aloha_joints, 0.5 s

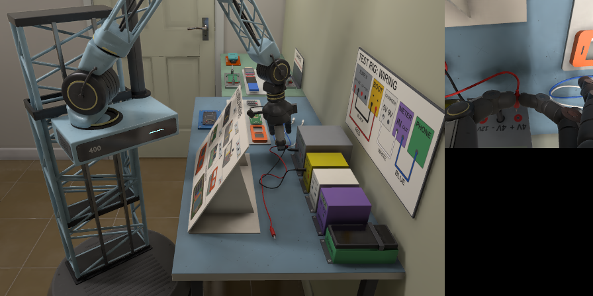R joints -46 31 16 119 -25 23 -55, 373 526 48, 10 14 -98, -73 68 2, 3, tips 0 -17 158, 30 106 170, 0 10 160, -30 106 170. Torso joints 492. Base. Camera 1170 -339 683, -70 53 -49, 60 80 1
[-0.809, 0.543, 0.283, 2.071, -0.431, 0.401, -0.964, 0.02, 0.000, -0.017, 0.158, 0.030, 0.106, 0.170, 0.000, 0.010, 0.160, -0.030, 0.106, 0.170, 0.492, 0.000, 0.000, 0.000]

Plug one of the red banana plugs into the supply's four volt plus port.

[-0.899, 0.567, 0.239, 1.999, -0.540, 0.567, -1.003, 0.00, 0.000, -0.007, 0.153, 0.030, 0.101, 0.173, 0.000, -0.002, 0.153, -0.030, 0.101, 0.173, 0.492, 0.000, 0.000, 0.000]
